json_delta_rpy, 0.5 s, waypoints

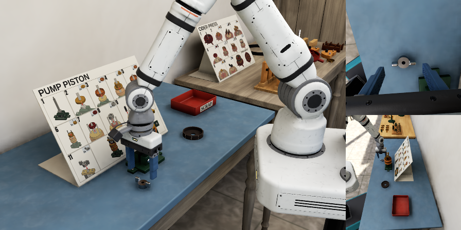R 488 148 59, 0 0 -100, 89 -47 0, 72. Base. Camera 260 999 647, 15 -89 -43, -99 -17 0

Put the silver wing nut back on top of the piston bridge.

{"arm": {"position": {"x": 0.0, "y": -0.5, "z": -37.6}}}
